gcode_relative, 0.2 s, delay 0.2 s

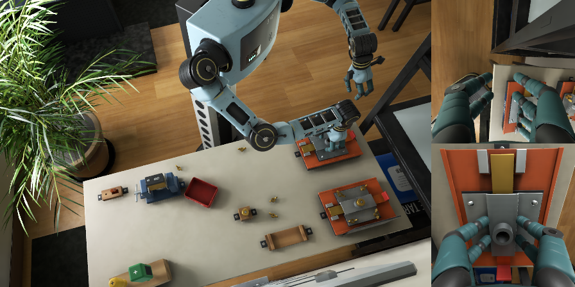R 449 49 51, 0 1 -100, -80 60 0, 41, tips 19 -29 130, 19 28 131, -19 28 131, -19 -29 131. L 430 247 152, 27 0 -96, 83 -51 24, 33, tips 19 25 131, 19 -24 131, -19 -24 131, -19 24 131. Base. Camera 483 -593 1138, -32 30 -90, 78 63 -7

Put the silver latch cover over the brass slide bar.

T1 G91 G1 X-6.2 Y-28.3 Z19.8 A1.1 B-3.5 C0.5 S52.2
T1 M100 (thumb) 0.0 -3.4 -0.1
T1 M100 (index) 0.0 4.6 0.0
T1 M100 (middle) 0.0 4.5 0.0
T1 M100 (ring) 0.0 -3.9 0.0
T2 G91 G1 X0.0 Y0.0 Z0.0 A0.0 B0.0 C0.0 S33.0
